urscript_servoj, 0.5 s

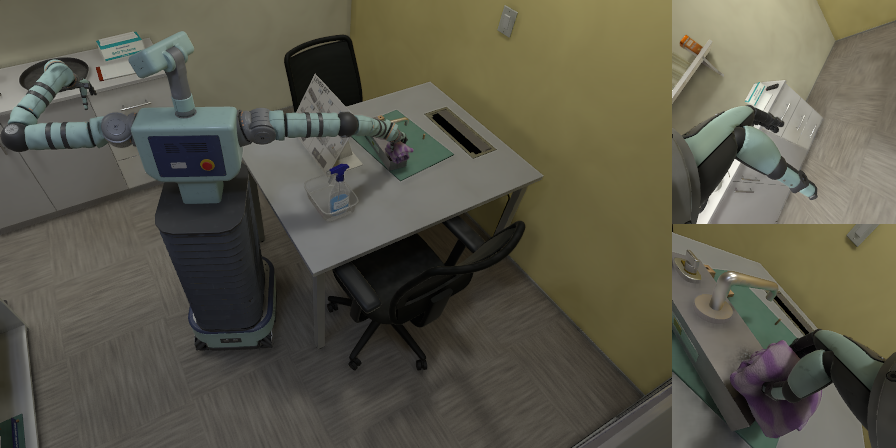R joints 17 87 -58 48 126 -15 12, 335 -800 117, 14 -1 -99, 61 -79 10, 34, tips 16 17 105, 17 63 105, 3 63 106. L joints -49 84 67 125 112 -80 43, 326 455 388, 0 0 -100, -100 0 0, 81, tips 13 10 103, 18 -89 104, 3 -89 105. Torso joints 296. Base. Camera -1272 -409 1440, 66 -5 -75, -5 -100 2
servoj([0.2939, 1.5167, -1.0053, 0.8376, 2.1998, -0.2609, 0.2128]) # right
rq_move(148) # right
set_thumb([0.016, 0.017, 0.105]) # right
set_index([0.017, 0.063, 0.105]) # right
set_middle([0.003, 0.063, 0.106]) # right
servoj([-0.8482, 1.4721, 1.1755, 2.1732, 1.9621, -1.3974, 0.7564]) # left
rq_move(0) # left
set_thumb([0.013, 0.010, 0.103]) # left
set_index([0.018, -0.089, 0.104]) # left
set_middle([0.003, -0.089, 0.105]) # left
set_torso([0.296])
set_base([0.000, 0.000, 0.0000])

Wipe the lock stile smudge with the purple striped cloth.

servoj([0.4354, 1.3794, -1.0214, 0.6535, 2.1303, -0.3352, 0.2179]) # right
rq_move(195) # right
set_thumb([0.014, 0.038, 0.099]) # right
set_index([0.017, 0.049, 0.102]) # right
set_middle([0.004, 0.054, 0.103]) # right
servoj([-0.8482, 1.4759, 1.1752, 2.1731, 1.9612, -1.3971, 0.7596]) # left
